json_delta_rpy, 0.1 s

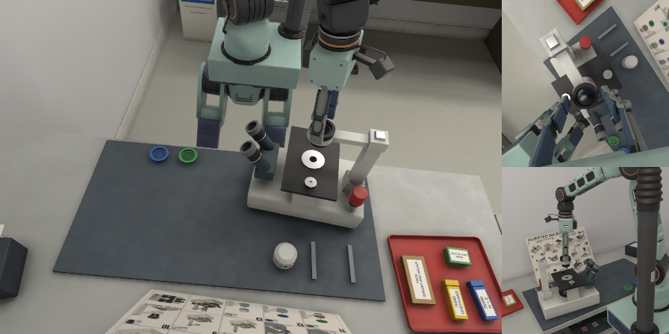R 408 190 286, 4 11 -99, 93 -36 -1, 66. Base. Camera 862 56 767, -56 -1 -83, -9 99 5

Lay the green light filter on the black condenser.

{"arm": {"position": {"x": -2.5, "y": -10.3, "z": 5.1}, "rotation": {"roll": 0.0, "pitch": 0.3, "yaw": -0.8}}}
